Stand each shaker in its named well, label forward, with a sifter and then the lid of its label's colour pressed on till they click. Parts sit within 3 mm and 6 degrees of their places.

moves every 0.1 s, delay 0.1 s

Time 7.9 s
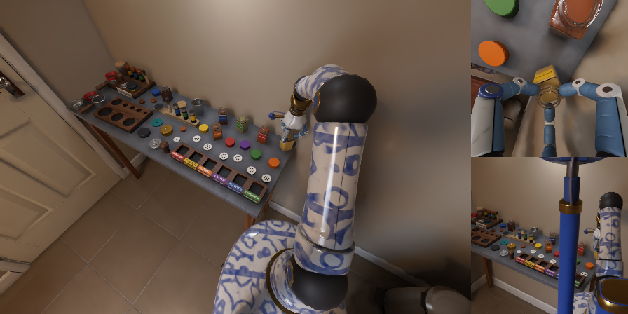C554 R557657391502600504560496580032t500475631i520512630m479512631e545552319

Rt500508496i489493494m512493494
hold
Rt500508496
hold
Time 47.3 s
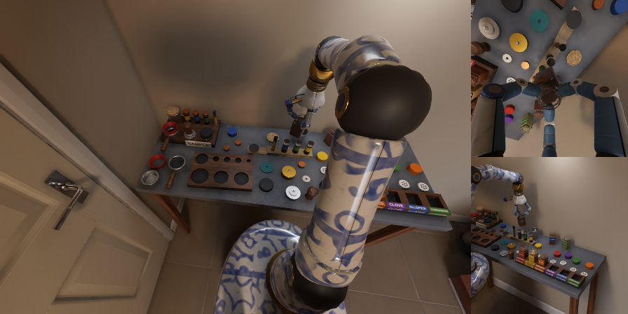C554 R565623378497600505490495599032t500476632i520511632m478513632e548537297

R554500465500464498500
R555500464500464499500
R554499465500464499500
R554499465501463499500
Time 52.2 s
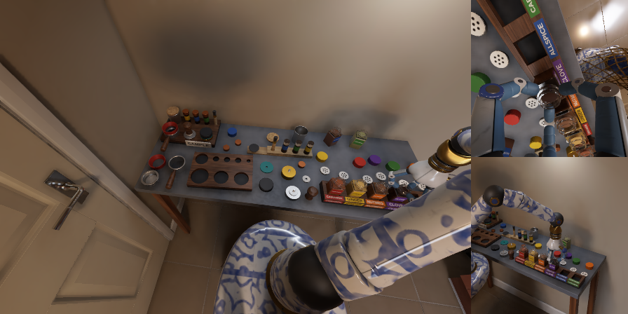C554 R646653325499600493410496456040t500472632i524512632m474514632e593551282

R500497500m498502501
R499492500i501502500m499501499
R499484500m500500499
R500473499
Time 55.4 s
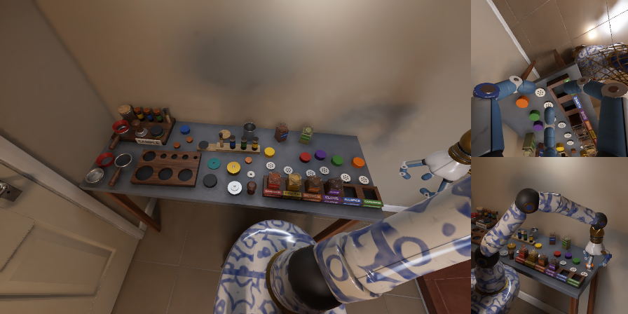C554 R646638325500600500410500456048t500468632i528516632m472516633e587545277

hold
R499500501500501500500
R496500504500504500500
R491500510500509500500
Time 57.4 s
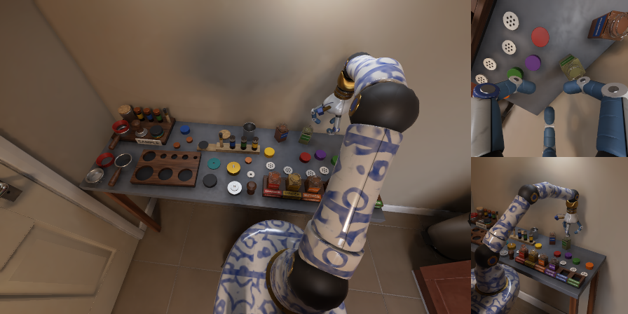C554 R585642396500600499515501599048t500468632i528516632m472516633e560558320

R481518523501520500500
R489513514501513500500
R495507506
R499503501
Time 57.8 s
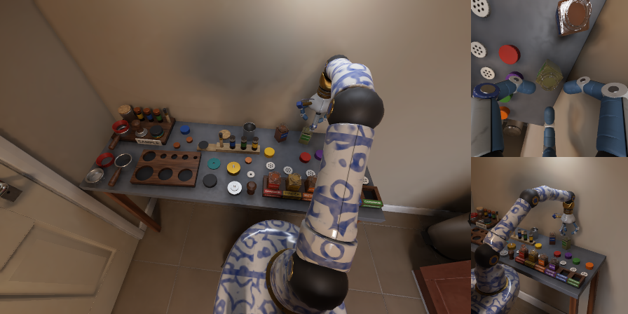C554 R581647401500600500531500595048t500468632i528516632m472516633e557563326

hold
R500500500
R500500500
hold
R501500500500501500500
R500500500
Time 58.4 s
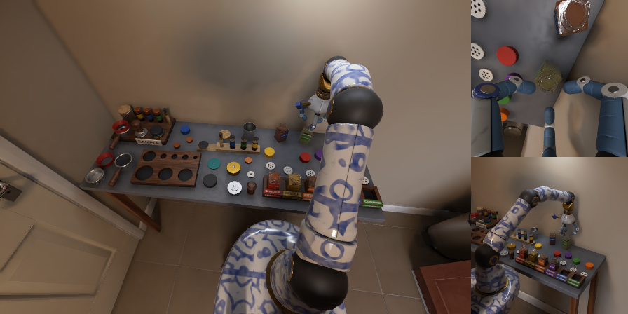C554 R581647401500600500531500595048t500468632i528516632m472516633e557564326

hold
hold
R500503499500499500500
R500508499500498500500
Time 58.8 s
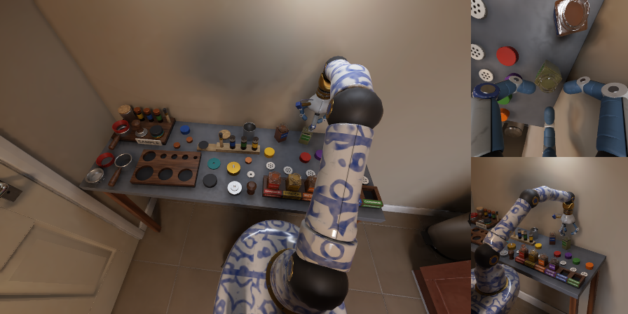C554 R581648401500600500531500595048t500468632i528516632m472516633e557563326

R500515500
R500520500500499500500
R500518500
R500512500
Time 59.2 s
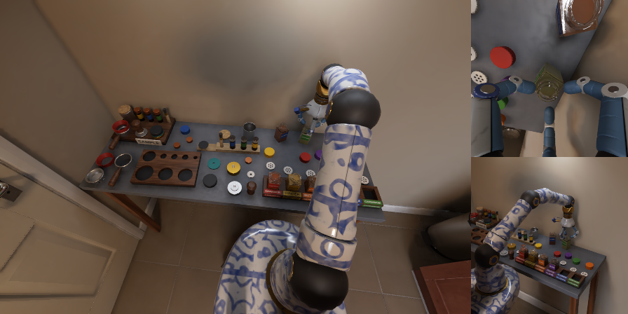C554 R581655401500600500529500596048t500468632i528516632m472516633e558566327

R500505500
hold
hold
Rt500502500i498499500m503499500
Rt500507500i493496500m508496500
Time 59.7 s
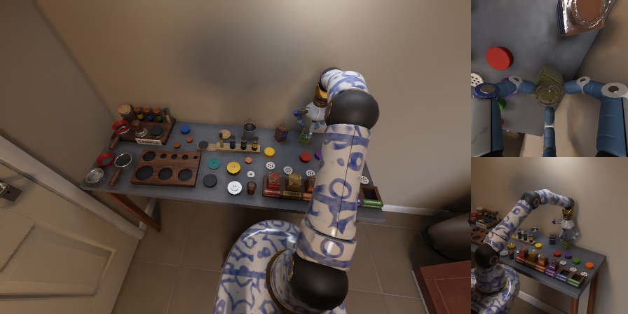C554 R581656401500600500529500596047t500469632i527516632m473516633e558566328

Rt500505501i495497500m505497500
Rt500504498i493496497m506496497
Rt500507495i489494493m511494493
Rt500509495i488493493m512493492
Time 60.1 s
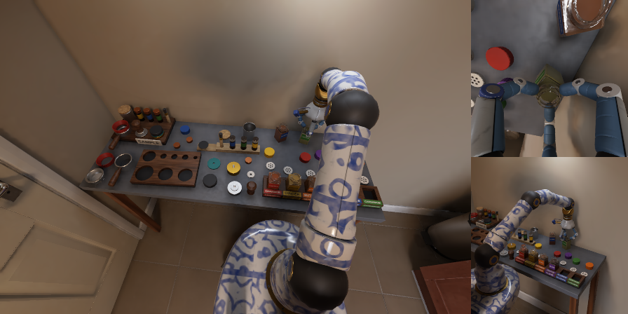C554 R581656401500600500529500596033t500474631i521512631m479512631e558566328

Rm511494494
hold
Rt500508496m511494494
Rm512493493
Rt500509495i489493493
hold
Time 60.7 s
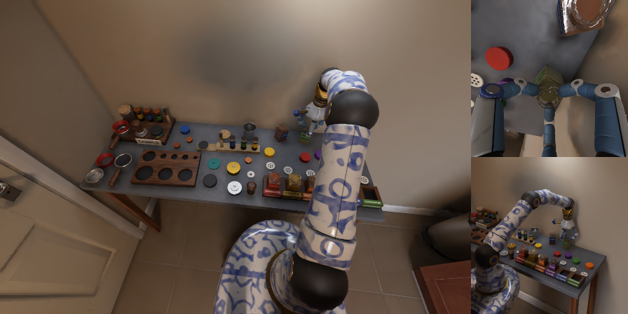C554 R581656401500600500529500596032t500475632i520512631m479512631e558566328

Ri488493493m513493492
Rt500510495
Ri488492492
R500499500t500510494m514492491
Ri487491491
hold
Rt500511494m515492491
R500495499i486491490m516492490
R501487497t500512493i486490490m516491490
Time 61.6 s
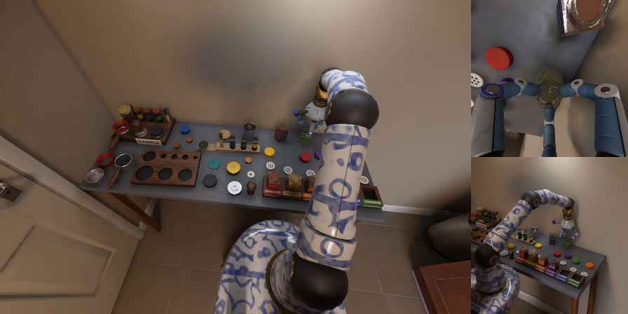C554 R581656401500600500529500596032t500475632i520512631m479512631e558566327

R505474490501499500500
R512460480501498500500
R519456467500496499500
R525462455500495498500
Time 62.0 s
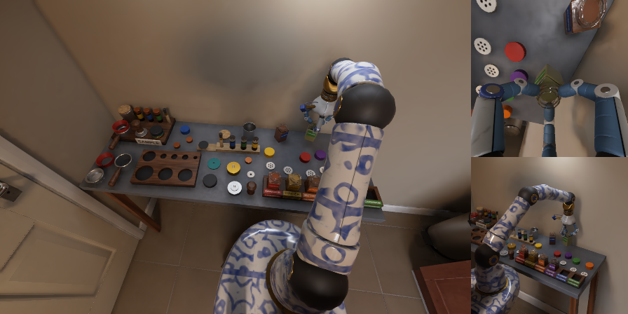C554 R585641393501600501526499597032t500475632i520512631m479512631e559555318

R530473447501494498500
R533487443500494499500
R534496443500494499500
R533499444500494498500
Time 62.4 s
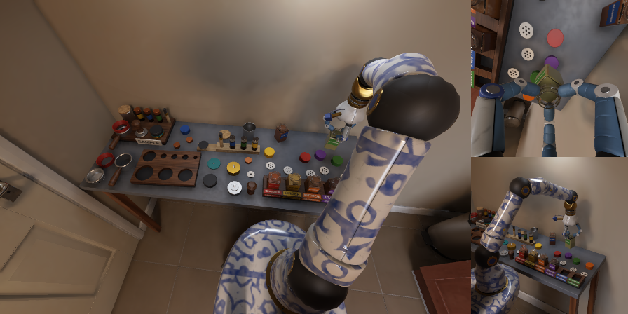C554 R601634367503600504516496599032t500475632i520512631m479512631e560542301

R533499443500494498500
R533499443500494498500
R533500444500494498500
R532500445500494498500
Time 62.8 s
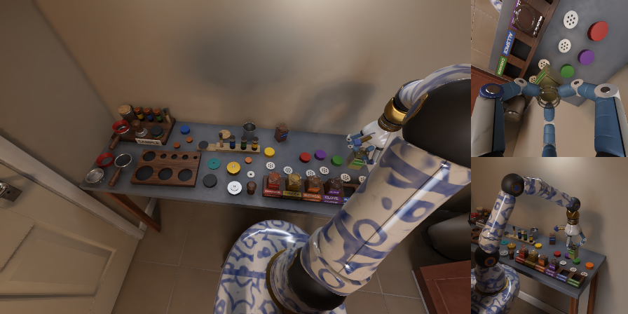C554 R613634345505600505508494600032t500475632i520512631m479512631e561535287

R528500451500495498500
R523501461500496498500
R515507475499497499500
R508516487
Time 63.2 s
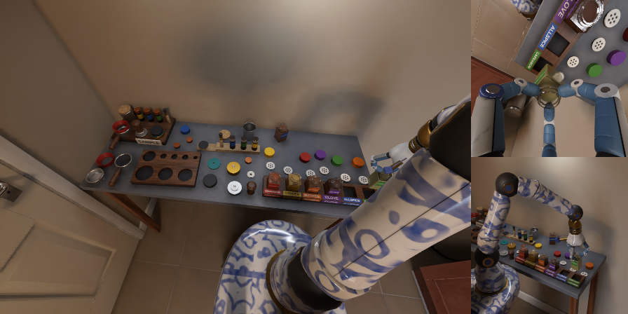C554 R623636328507600506501494600032t500475632i520512631m479512631e562534281

R503520495
R501517499
R500511500
R500505500
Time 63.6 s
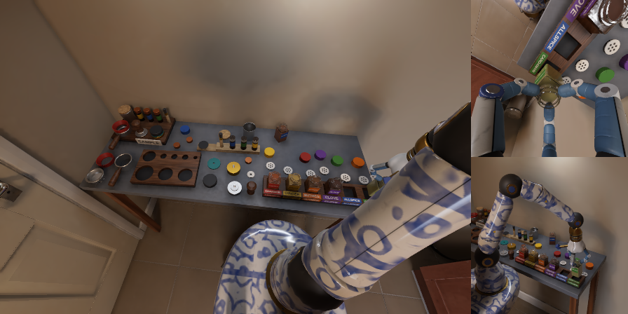C554 R624643327507600505501494600032t500475632i520512631m479512631e565535283

hold
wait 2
Ri487489490m516492489
hold
hold
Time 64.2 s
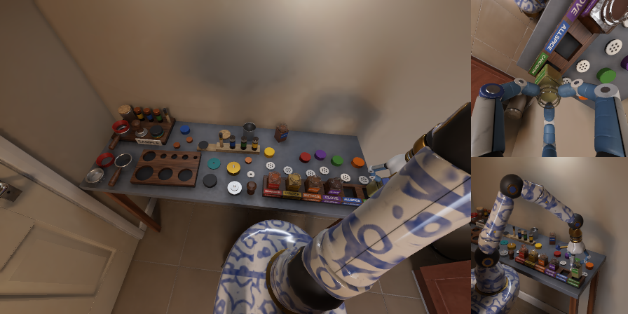C554 R624643327507600505501494600032t500475632i520511631m479512631e565535283

R500506501501497499500
R499511502501494498500
R499509502
R500505501
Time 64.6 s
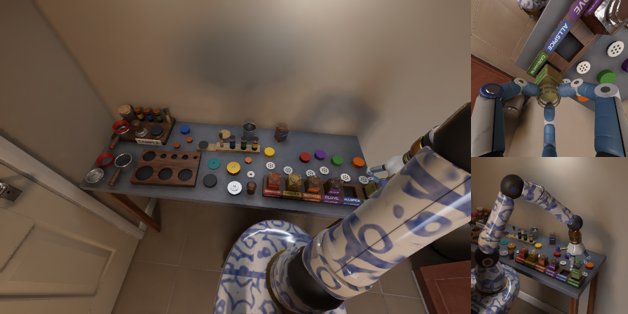C554 R624646327508599507496494600032t500475632i520511631m479512631e566536283

R499502499
R497501497
R498502498500500501500
R500504500499500502500
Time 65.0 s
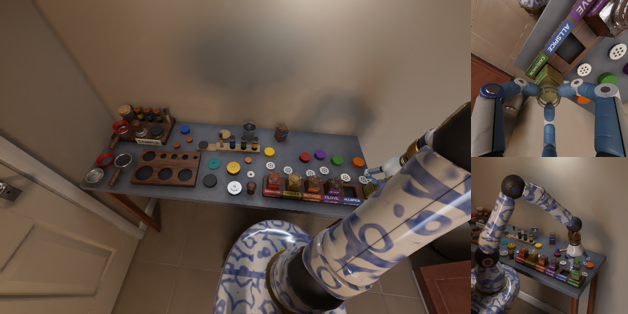C554 R623648327508599507496494600032t500475632i520511631m479512631e566536284

R503507502497500503500
R503508503496500504500
R504508503497500504500
R503507503498500503500
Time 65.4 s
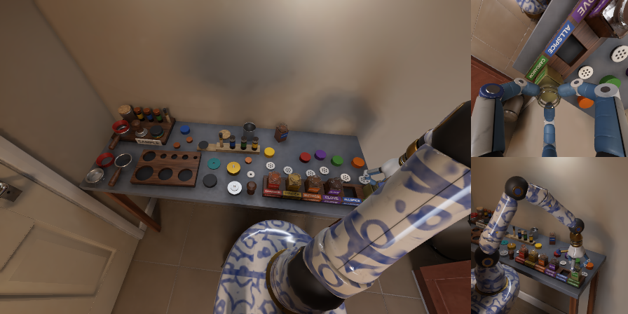C554 R624651328503600503496498600032t500475632i520511631m479512631e571539287

R502505502499500502500
R501504501
hold
R500500500500500500500
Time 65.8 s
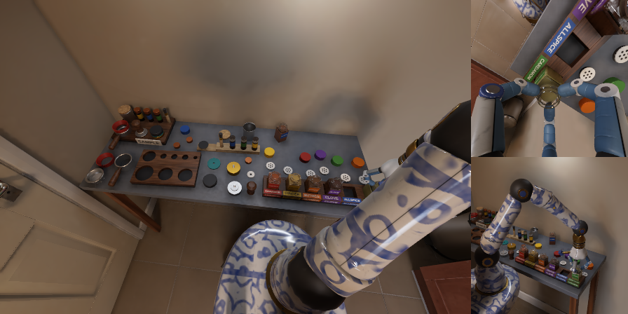C554 R625653328501600501496499600032t500475632i520511631m479512631e573540289

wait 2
Rt500506497i493494496m508495496
R500499500t500500499i499500500m501500500
Rt500499500i501500500m499500500
Rt500498500i501501500m499501500
Rt500498500i502501500m498501500
Rt500498500i502501500m498502500
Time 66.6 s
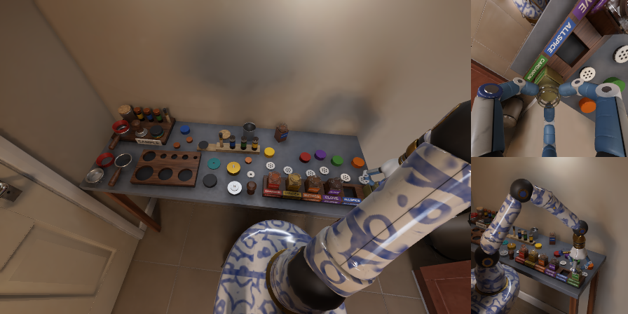C554 R625653328501600501496499600036t500473632i522512631m478512632e573540289

Rt500495500i505503500m495503500
Ri505503501
R500498500m497502501
R500492500t500500501
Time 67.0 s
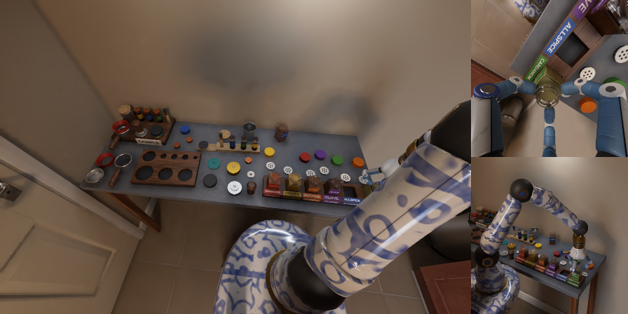C554 R625653328501600501496499600046t500468632i526515632m474515632e572540289

R498484502i500501501
R492476507500499500500t500503500i497499499m503498499
R485473515499498500500t500502500i499500500m501499500
R476480525499497500500i498499499m502498499
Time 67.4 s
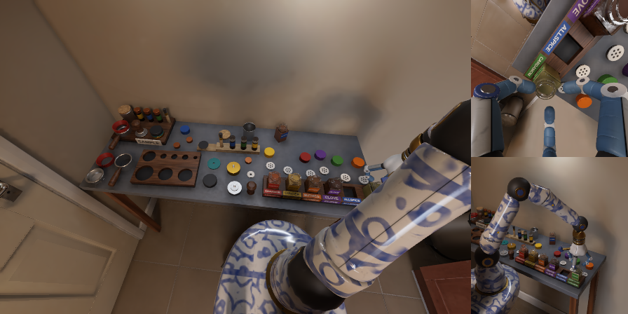C554 R623645331501600501495499600044t500469632i526515632m474515632e568538287

R469490533500496500500t500498500i500500501m500500501
R463497539500495501500t500499500i499499500m501500500
R460499542500495501500t500502500i496498499m504498499
R459500544500495500500t500505498i493496497m507496497
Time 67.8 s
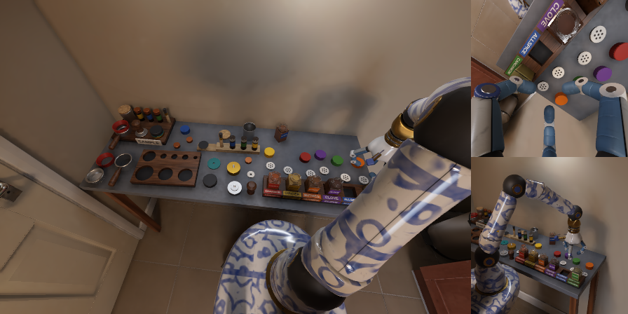C554 R609641345500600500489500599043t500469632i525514632m475515632e563538291

R458500544500494500500t500501500i502501500m499501500
R458500544500494501500
R459500543501495501500t500498501m495503502
R458500544501495500500i502501501
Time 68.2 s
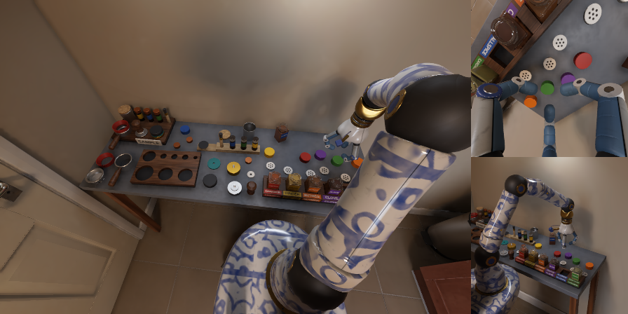C554 R591641364500600500481500598041t500471632i525514632m476514632e559541300

R459500543500495500500
R459500543500494501500
R459500543501494501500
R459501543501495500500
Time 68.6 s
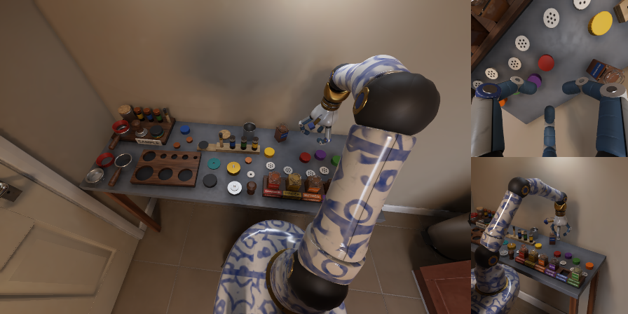C554 R573641383500600499473501596044t500470632i526515632m474515633e554548312

R460504542501495500500
R465509537501495500500
R472512529501496500500
R481511520
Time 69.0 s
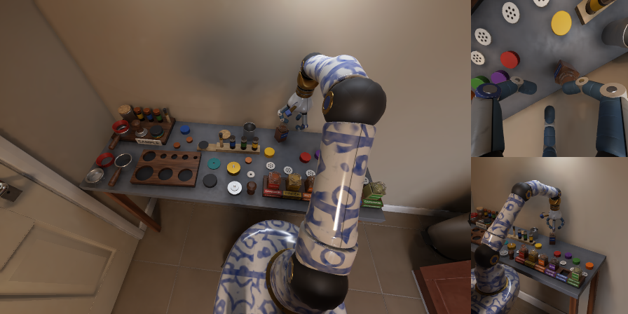C554 R557644400500600499466501594044t500470632i526515632m474515633e549558324

R489508512
R495504508500498501500m500504500
R498503506m499505500
Rm499507501
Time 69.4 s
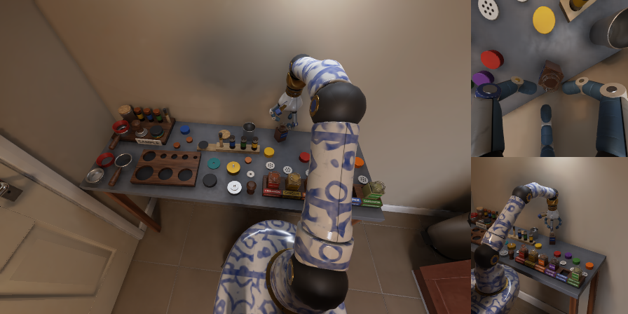C554 R553646405500600502466498594042t500470632i526515632m474507632e548560326

Rm499509501
Rm499510501
R499503504497497500500m499512501
Rm498513501
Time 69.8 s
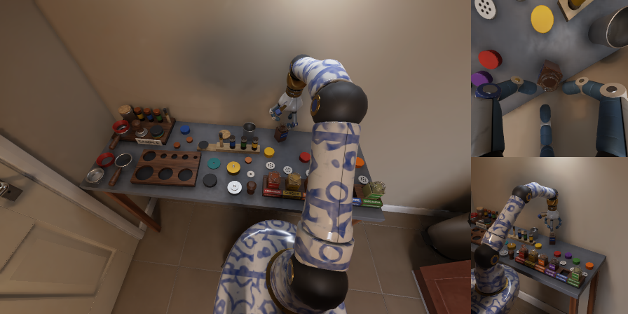C554 R553646405500600503467497594042t500470632i526515632m473508632e548560326

Rm499513501
R500503505m499513501
R499506504m499514501
R499512504m499514501
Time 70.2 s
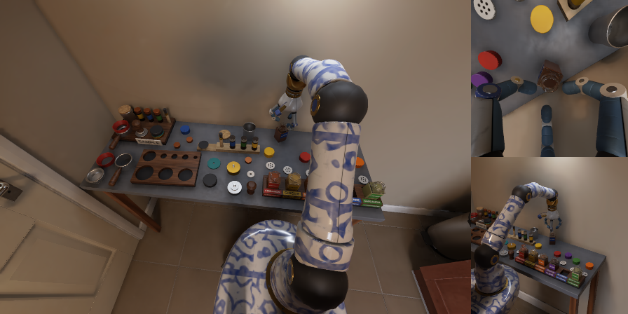C554 R553647405501600504468497595044t500470632i526515632m473511632e548559325

R499521504m500515500
R500524505m501514500
R501521505
R501516506495497501500t500505500i497498500m503502500
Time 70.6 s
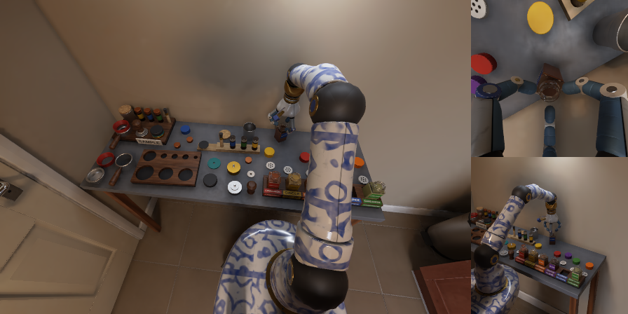C554 R552654404501600504467496594044t500470632i526515632m475517633e547560327

R501510506t500506500i496498500m504497500
Rt500505500i496498500m504496500
Rt500504500i496498500m499501500
Rt500499500i496498500
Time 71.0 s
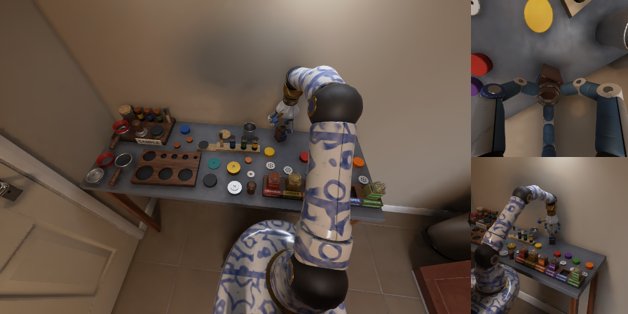C554 R552655405501600504467497594034t500475633i522513632m478510633e547562327

Ri496498501
Rt500503498i496498498m507499498
Rm507500498
Ri497498498m508500498
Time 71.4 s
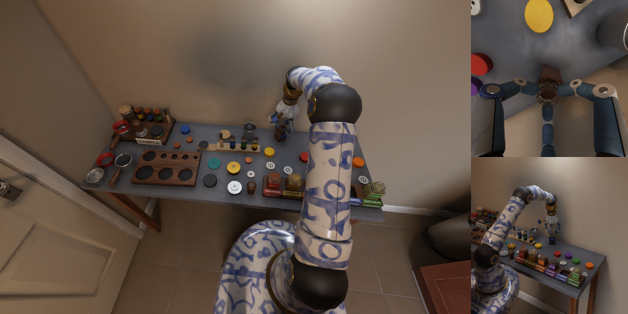C554 R552655405501600503467497594032t500474633i519511632m478509633e547562327

Rt500505498i497498498
Ri496497497m508499496
Rt500506497i495497497
Rt500507497i494496496m509498495
R502502502
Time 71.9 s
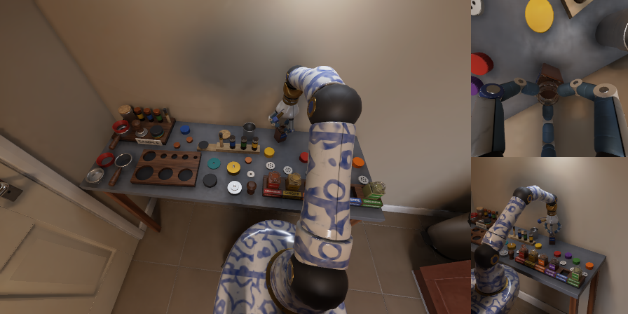C554 R552655405501600503467498594031t500474633i519511632m479509633e547562328

R502496501t500508496i492495495m511497494
R504485498497499501500
R510468489498501500500t500509495i490496494m510496493
R518455478499503499500t500509495i488496493m509494493
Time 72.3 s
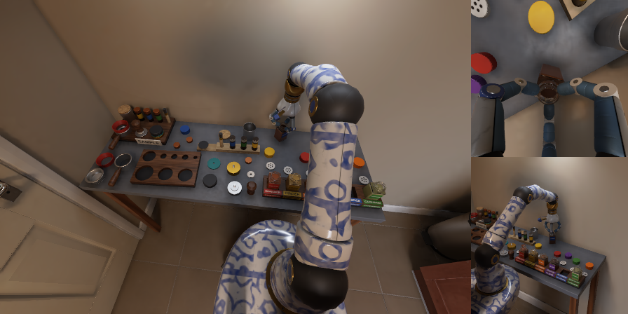C554 R554649402501600501467499595030t500475633i521510632m481511632e548559324

R526449464500506499500
R532453456500508499500t500510495i486495492m511492492
R535465450500509499500
R536478449500510499500t500511494i485494491m512491491
